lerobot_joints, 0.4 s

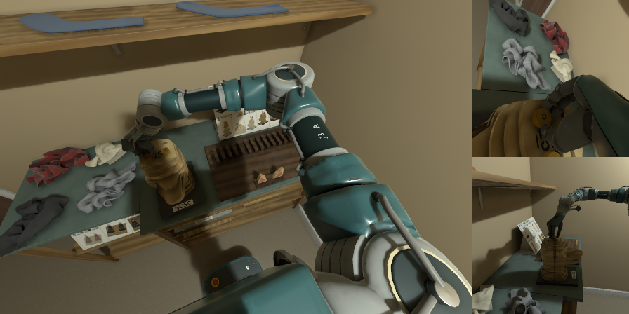R joints 93 17 -99 92 78 -48 23, 545 143 274, 1 -1 -100, 54 84 0, 14, tips 13 35 123, 24 68 125, 6 59 122, -10 43 56, -22 42 51. Torso joints 798. Base. Head -20 53. Camera 125 -29 710, 56 -20 -80, -34 -94 0
{"j1.pos": 93.2, "j2.pos": 17.3, "j3.pos": -98.8, "j4.pos": 92.0, "j5.pos": 78.1, "j6.pos": -47.7, "j7.pos": 23.3, "grip.pos": 14, "thumb_x.pos": 12.6, "thumb_y.pos": 34.6, "thumb_z.pos": 123.2, "index_x.pos": 24.0, "index_y.pos": 67.6, "index_z.pos": 125.0, "middle_x.pos": 5.7, "middle_y.pos": 59.4, "middle_z.pos": 122.4, "ring_x.pos": -10.0, "ring_y.pos": 42.9, "ring_z.pos": 55.7, "little_x.pos": -21.9, "little_y.pos": 41.9, "little_z.pos": 50.6, "t1.pos": 797.8, "forward.pos": 0.0, "left.pos": 0.0, "turn_left.pos": 0.0, "pan.pos": -20.1, "tilt.pos": 53.3}

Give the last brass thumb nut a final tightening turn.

{"j1.pos": 95.4, "j2.pos": 15.5, "j3.pos": -101.1, "j4.pos": 95.2, "j5.pos": 67.9, "j6.pos": -51.7, "j7.pos": 45.6, "grip.pos": 0, "thumb_x.pos": 25.6, "thumb_y.pos": 59.6, "thumb_z.pos": 112.2, "index_x.pos": 21.4, "index_y.pos": 52.5, "index_z.pos": 120.7, "middle_x.pos": 5.7, "middle_y.pos": 57.1, "middle_z.pos": 121.4, "ring_x.pos": -10.0, "ring_y.pos": 42.8, "ring_z.pos": 55.7, "little_x.pos": -21.4, "little_y.pos": 41.7, "little_z.pos": 50.8, "t1.pos": 797.7, "forward.pos": 0.0, "left.pos": 0.1, "turn_left.pos": 0.0, "pan.pos": -20.0, "tilt.pos": 53.2}
